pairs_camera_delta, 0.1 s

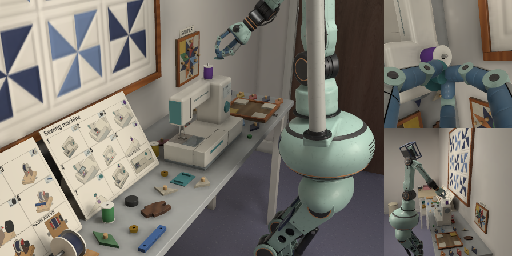R 107 -299 1867, -73 65 22, -40 -66 64, 9, tips 0 -16 146, 4 2 141, -14 8 147. Base. Camera 817, 0 -92 -39

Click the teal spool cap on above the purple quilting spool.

position x=-19 y=+3 z=+1 rotation rx=+1.8 ry=-0.1 rz=+0.3 grip=-9 thumb thumb_x=+1 thumb_y=+9 thumb_z=-4 index index_x=+0 index_y=+0 index_z=+0 middle middle_x=+8 middle_y=-11 middle_z=-6 | base forward=+0 left=+0 turn_left=+0.0
